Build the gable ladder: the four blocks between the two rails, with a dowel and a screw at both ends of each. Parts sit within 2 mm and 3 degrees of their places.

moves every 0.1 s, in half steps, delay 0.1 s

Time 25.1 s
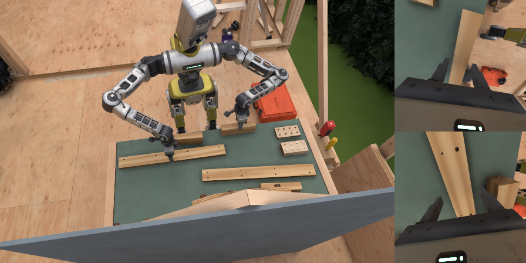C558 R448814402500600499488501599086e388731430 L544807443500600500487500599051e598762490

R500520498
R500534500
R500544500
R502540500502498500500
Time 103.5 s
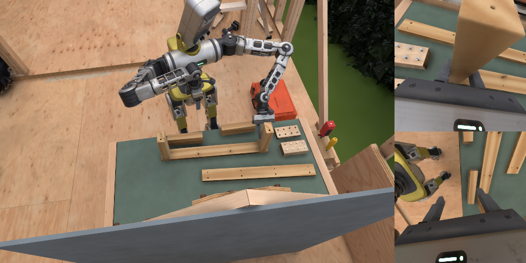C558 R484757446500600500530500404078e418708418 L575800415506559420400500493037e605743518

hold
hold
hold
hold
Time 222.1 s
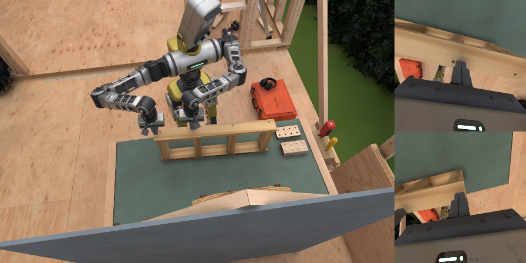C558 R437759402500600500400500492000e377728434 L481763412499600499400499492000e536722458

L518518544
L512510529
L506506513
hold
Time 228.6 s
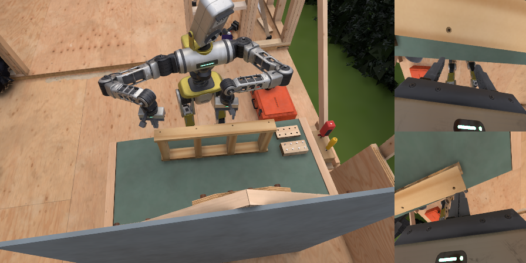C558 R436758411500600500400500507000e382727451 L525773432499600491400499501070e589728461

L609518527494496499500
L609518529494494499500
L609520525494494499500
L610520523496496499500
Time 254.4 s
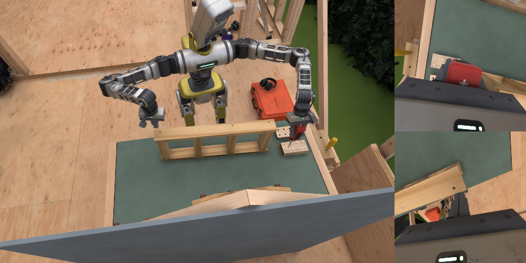C558 R436758411500600500400500507000e382728451 L607772402505593463401500487041e617731493

L500520500502500500500
L500520500
L500518498
L500516500
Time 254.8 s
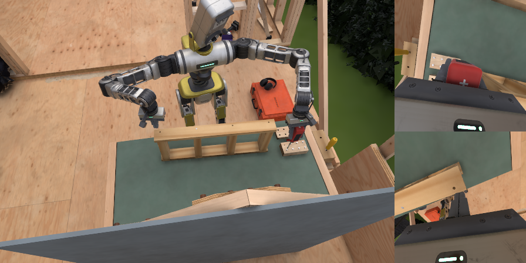C558 R437758411500600500400500507000e382728451 L607777402505593463401500487041e617733493

L500514500
L500512502
hold
hold
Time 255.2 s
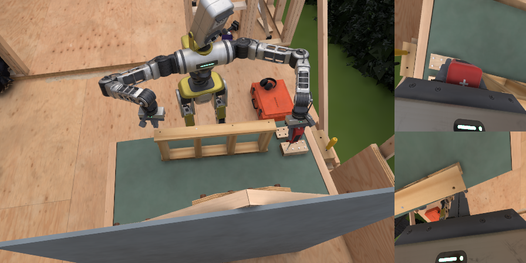C558 R436758411500600500400500507000e382728451 L607778402505593463401500487041e617734493

L500506500
L500496500
L500486500
L500474500e498482498
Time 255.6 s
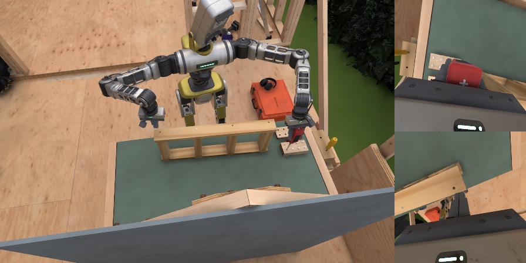C558 R436758411500600500400500507000e382728451 L607779402505593464401500487041e617734493

L500454500
L498440500
L498446500
L500462500
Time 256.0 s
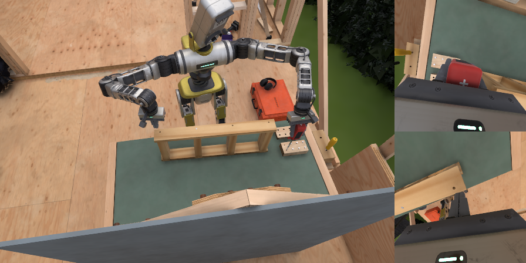C558 R436758411500600500400500507000e382728451 L607769402505593463401500487041e617730493

L500480500
L500490500
hold
hold
L498486500
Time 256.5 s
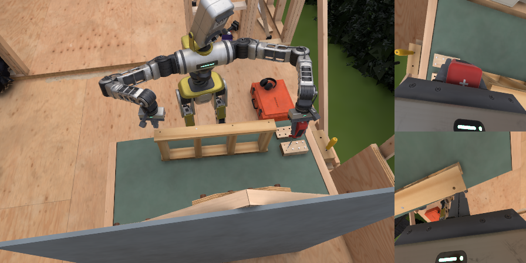C558 R436758411500600500400500507000e382728451 L607766402505593463401500487041e616728492

L498468500
L500440500
L500416502
L500396502
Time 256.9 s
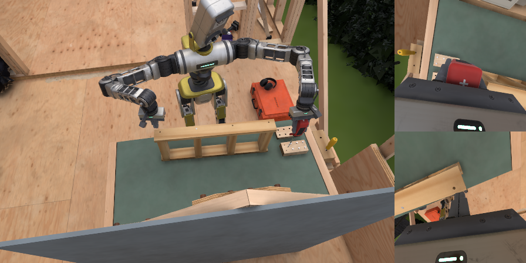C558 R437758411500600500400500507000e382728451 L607760402505593463401500487041e615726491

L498390500e475448481
L498386500e471444480
L494388501500500498500e464444477
L478392503e460446477
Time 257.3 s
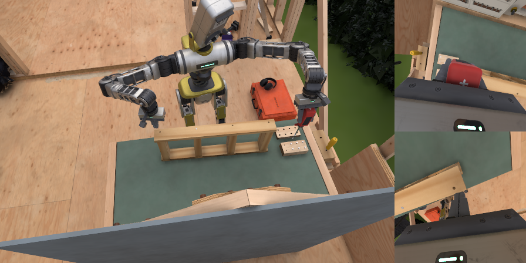C558 R436758411500600500400500507000e382728451 L607737402504593463401500487041e611716487

L458402506e459448480
L430424508e466458487
L409450511e474470489
L395474513e481480493
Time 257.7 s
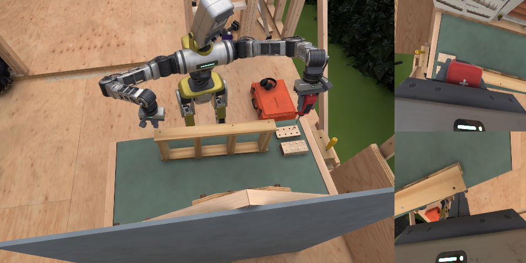C558 R436758411500600500400500507000e382728451 L598717403505593463401500487041e603706483

L389490514e483486492
L389498514e480488489
L389498514e473486484
L387498516e469484480
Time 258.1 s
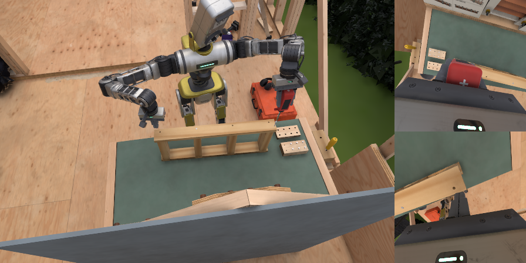C558 R436758411500600500400500507000e382728451 L576714406506593463401501487041e598702481

L389500516e463482479
L389500514e456480478
L391498513e450480477
L397496512e448480477
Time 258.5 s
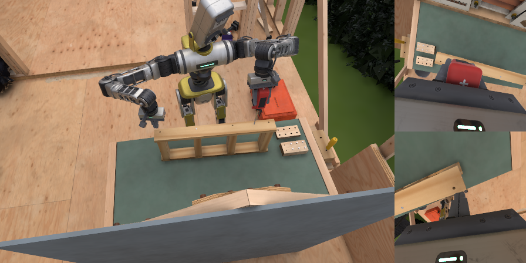C558 R436758411500600500400500507000e382728451 L552714409505593463401501487041e590698476

L409498513e451482481
L433498509
L458498506
L482498502
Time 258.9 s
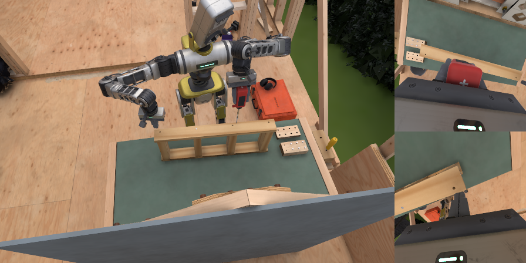C558 R436758411500600500400500507000e382728451 L533714411505593463401501487041e580695472

hold
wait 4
L502498500
hold
hold
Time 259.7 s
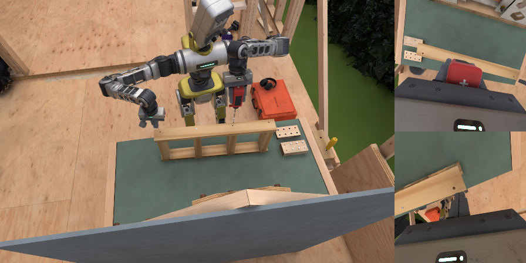C558 R436758411500600500400500507000e382728451 L530714412505593463401500487041e579694472

hold
L500506502
L499514504
L499522504
L497526505
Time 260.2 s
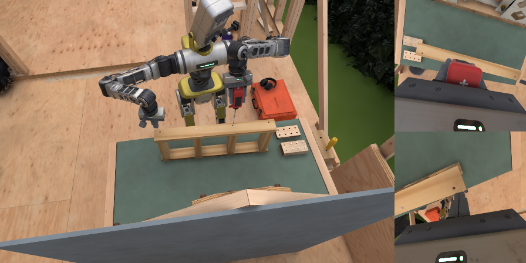C558 R436758411500600500400500507000e382728451 L530716412505593463401500487041e580695472

L499524504
L498518502
L500514502
L500514500
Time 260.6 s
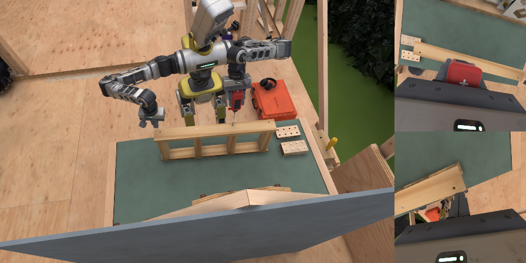C558 R436758411500600500400500507000e382728451 L530722413505593463401500487041e582698471

L500508500
hold
hold
hold
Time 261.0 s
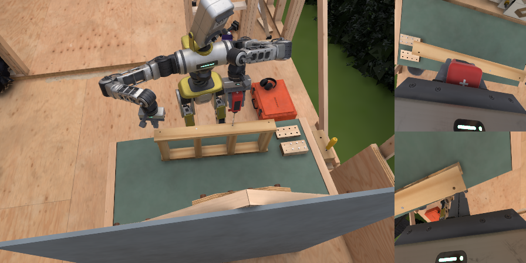C558 R436758411500600500400500507000e382728451 L530723412505593463401500487041e583698471

hold
L500506502
L500516502
L500522500
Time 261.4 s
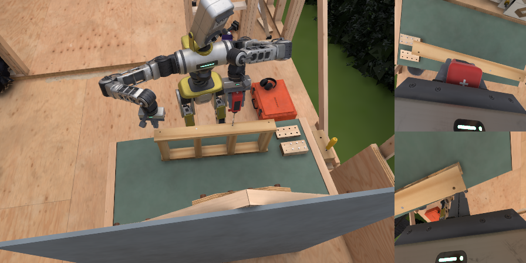C558 R436758411500600500400500507000e382728451 L530724413505593463401500487041e583698471

L500524500
L500526502
L500536500
L502540498e508510499
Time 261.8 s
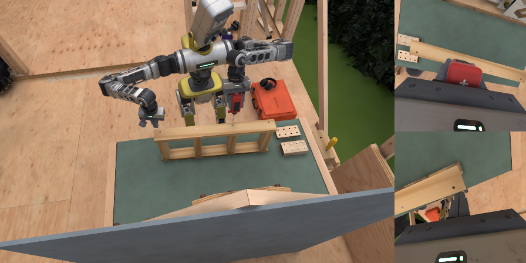C558 R436758411500600500400500507000e382728451 L530726413505592461401500487041e585700471

L501542496
L501544494
hold
L501544494
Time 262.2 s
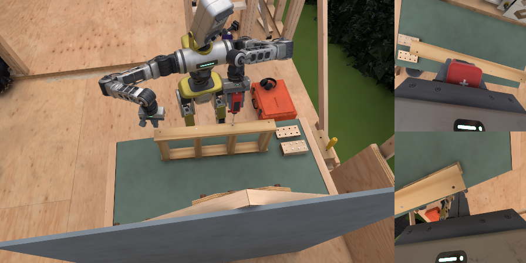C558 R436758412500600500400500507000e382728451 L530726413505592460401500487041e585699471

hold
L501544492
L501544492
hold
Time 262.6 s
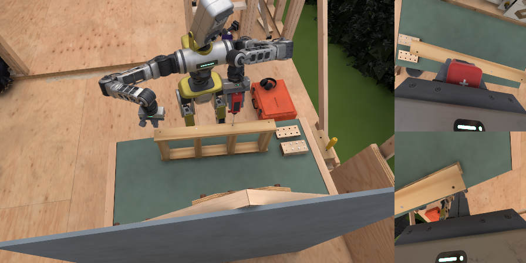C558 R436758412500600500400500507000e382728451 L530727413505592461401500487041e585699471

L501544494
L501544494
hold
L501544492
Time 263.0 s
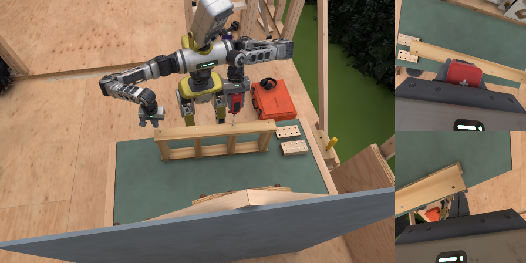C558 R436758412500600500400500507000e382728451 L530727414505592460401500486041e585700471

hold
L499544494
L499544494
hold
